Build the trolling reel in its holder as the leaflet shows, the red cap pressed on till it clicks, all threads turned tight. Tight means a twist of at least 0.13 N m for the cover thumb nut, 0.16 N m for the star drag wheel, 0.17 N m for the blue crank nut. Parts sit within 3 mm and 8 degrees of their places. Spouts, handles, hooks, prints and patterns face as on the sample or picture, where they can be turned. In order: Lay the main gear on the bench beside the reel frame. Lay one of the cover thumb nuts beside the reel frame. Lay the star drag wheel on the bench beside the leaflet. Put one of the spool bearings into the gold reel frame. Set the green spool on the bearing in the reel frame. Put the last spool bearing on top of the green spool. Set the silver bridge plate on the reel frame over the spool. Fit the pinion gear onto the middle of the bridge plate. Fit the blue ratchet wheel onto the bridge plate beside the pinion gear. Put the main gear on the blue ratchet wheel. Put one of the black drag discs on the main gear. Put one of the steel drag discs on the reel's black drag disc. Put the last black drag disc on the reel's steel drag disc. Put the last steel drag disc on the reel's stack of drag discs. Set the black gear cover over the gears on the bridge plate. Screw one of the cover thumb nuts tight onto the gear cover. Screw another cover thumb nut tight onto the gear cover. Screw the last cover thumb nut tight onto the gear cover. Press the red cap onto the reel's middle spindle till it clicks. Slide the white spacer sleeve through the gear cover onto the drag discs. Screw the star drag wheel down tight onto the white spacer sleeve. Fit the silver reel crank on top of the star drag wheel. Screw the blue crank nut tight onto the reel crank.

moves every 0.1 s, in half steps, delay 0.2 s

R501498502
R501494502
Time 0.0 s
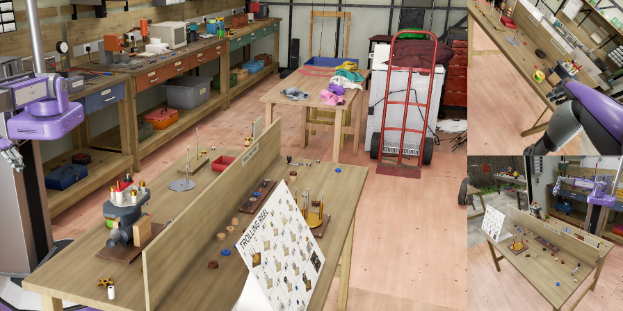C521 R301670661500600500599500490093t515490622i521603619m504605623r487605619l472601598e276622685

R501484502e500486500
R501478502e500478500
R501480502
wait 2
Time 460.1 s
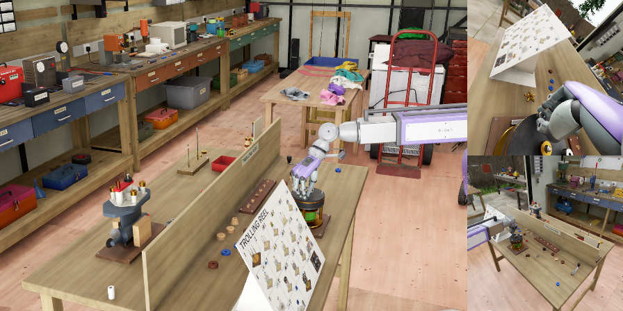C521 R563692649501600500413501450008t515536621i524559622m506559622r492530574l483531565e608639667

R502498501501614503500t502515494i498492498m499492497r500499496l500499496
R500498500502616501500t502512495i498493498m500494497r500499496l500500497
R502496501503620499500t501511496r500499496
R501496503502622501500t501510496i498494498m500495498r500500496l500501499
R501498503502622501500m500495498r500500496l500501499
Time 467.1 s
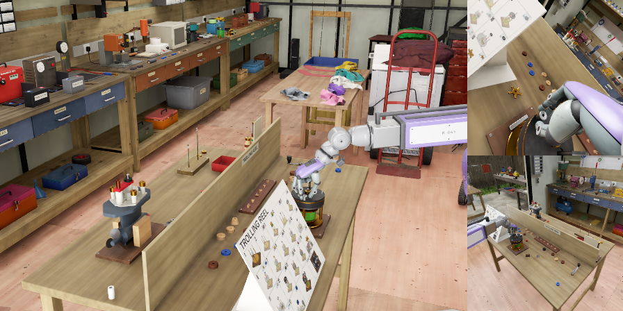C521 R563693649502600501402502482018t514530621i524563623m506564622r492528570l483530561e615639655

R498496503496378502500t501503501i500495499m500497500
R498496503496380502500m500496500
R499496502497412501500t500505500
R501496503497456501500t500505500i500502500m500496500
R502496501497522501500t501507498i499498500m500498499r500500499
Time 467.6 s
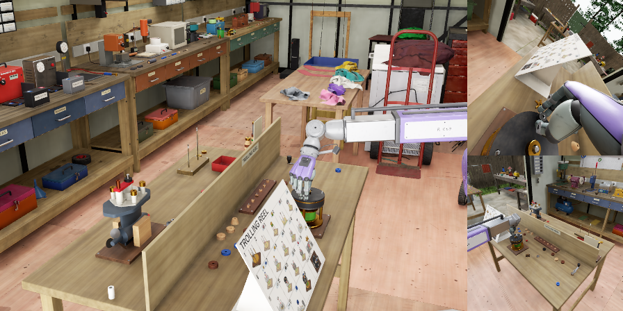C521 R563692649500600501461501408013t515533622i524560622m506562623r491531578l482532570e598640672

R502496501498578499500t502515493i498493498m499494497r500499496l501499497
R504498500500610500500t502520490i498490497m499491495
R502498501499620502500t503521490i498489497m499490495r500499496l502499496
R502496501501618503500t504520491r500499496l502500496
R502496501501616503500t505520491m500490495r500499496l502500496
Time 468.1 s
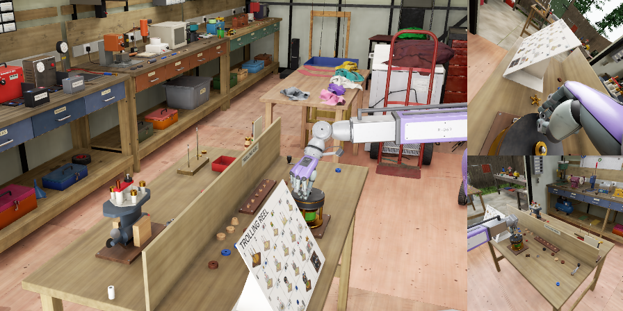C521 R563693649501600500434501425009t514536621i523559622m506560622r491531576l482532568e603640670

R502496501501616503500t506519492r500499496l501499496
R501496503501616503500t506516494i498493498m500491497r500499496l500499496
R501496503502616501500t508517493m499489496r500499496l500499496
R501496503502618501500t508516494m499491497r500499496
R501496503503620499500t508514494r500499496l500500498
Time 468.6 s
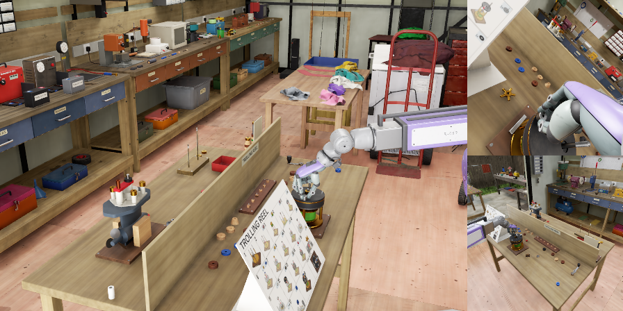C521 R563693649500600499401501514008t512536621i524558622m506561622r492529571l484531561e616640651

R501496505503622499500t507508498i499497499m500495498r500500496l500501498
R501496505503624499500t508508497r500500496
R502496504502624501500t509509497
R500498500500622500500t509512496i498495499m500497499r500500497
R497498501498622499500t510513495i498494498m501500500
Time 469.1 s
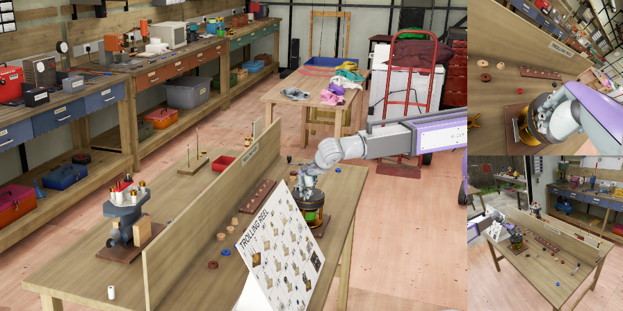C521 R563692649500600500469500595008t511535621i524559622m506557621r492528565l483531557e602640631

R501498503499592497500t507514495m500499499r500501498
R499498502501548498500t507515494i499493498m500497499
Rt509519492i498490497m500495497
R500498504498502499500t510521490i498488496m500494497
R500498504t511522490
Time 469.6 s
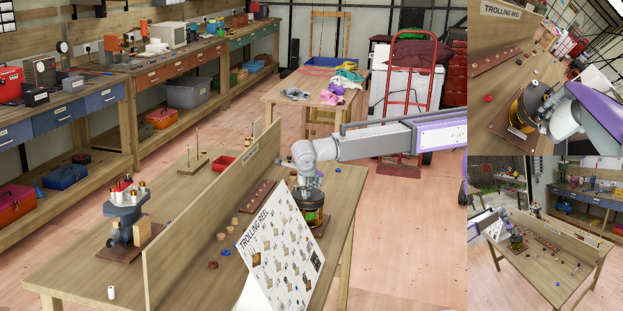C521 R563692649500600501540499591008t512535621i524560622m506557621r492529564l483531556e581640627

Rt508515494i498491498m500497499
R500498504497502501500t502504499i499498500m500499500r500500499
R500498504497494501500t500499500i500501500m500501500r500499500
R501498503497454501500i500501500m500501500r499500500
R501498503499410502500t501500500i500503500m500502500r500501500
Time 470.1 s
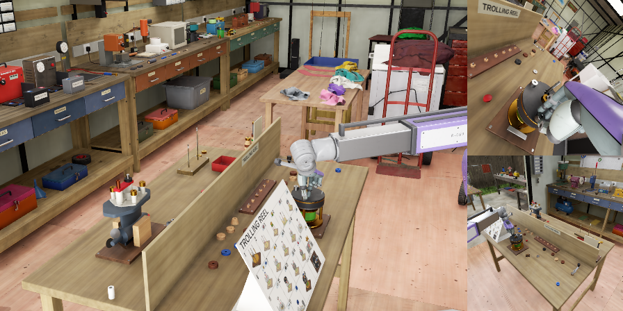C521 R563692649500600501541499591008t511535621i523559622m506557621r492529564l483531556e580640627

R502498501500384500500t501500499i500504500m500502500r500501500
R502500501500378500500t501499500i500502500m500503500
R502500501499378502500i500500499m500502500r500500499
R503498502499380502500t500499500i500498500
R502498501499378502500
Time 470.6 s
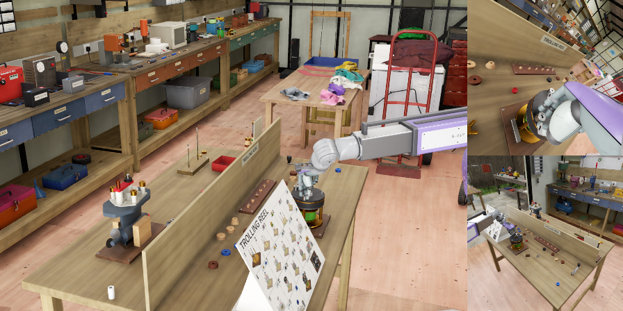C521 R563692649501600501464500593014t512532621i524563623m506560621r492529565l483531557e598640629

R502498501499378502500t501499500i500500501m500501501r500500503l500500502
R503498502496382502500m500502501
R503498502496386502500t503501501m500504502r499502513l499501514
R501498503496386502500t503505500i500496499
R499496502496390502500i500499500
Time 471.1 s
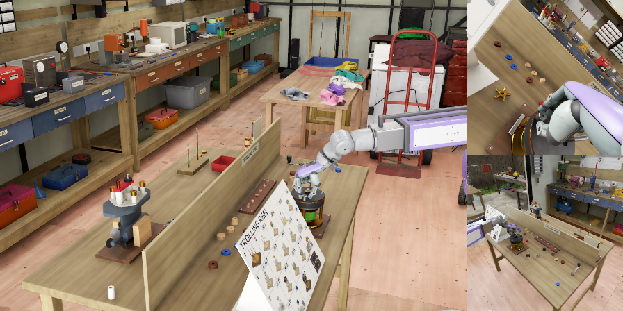C521 R563692649501600501402501518016t512531621i524563623m506562622r492529567l483531558e615639647

R501494503496422502500t501502500i500498500m500499500
R501496503496460502500t501508497i499495499m500495498r500500498l501500499
R502498501497488501500t502518492i498490497m500490496r500499496l501499496
R501498503497500501500t502519492l502499496
R501498503498538499500t501513495i499493498m500495498r500499496l502499496
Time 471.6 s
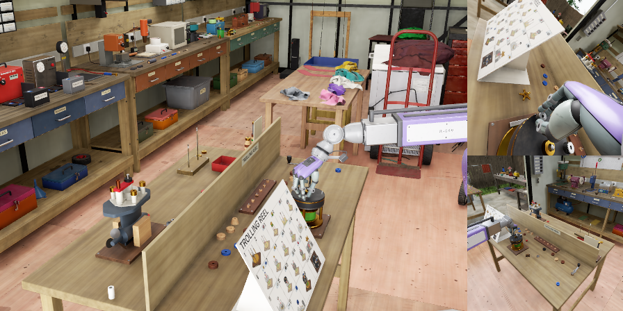C521 R563692649500600501411500455011t516535621i524560622m506562622r491531578l482532569e612639663

R501498503500580500500t501515494i499492498m499494498r500499496l502500496
R502498501500608500500t501518492i499490497m499492497r500499496l501499496
R500496500502614501500t503520491i498489497m499491496r500499496l501499496
R499496502502616501500t506521491i497489497m500490496r500499496l500499496
R500496504502618501500t508513495i498495499m500493497r500499496
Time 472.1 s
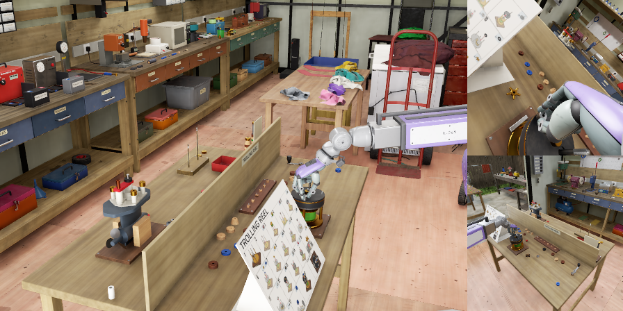C521 R564692649501600500400501497008t513537621i524559622m506561622r492530573l484531563e616639655

R501496505502622501500t511513495r500499496
R502496508502624501500t513512495i498499499m499493497r500499496l500501499
R501498505500624500500t514512496i498496499m499492497r500500496l500501499
R501498503501622498500m500498499
R499498502501622498500t512514495i498493498r500500497l501501499
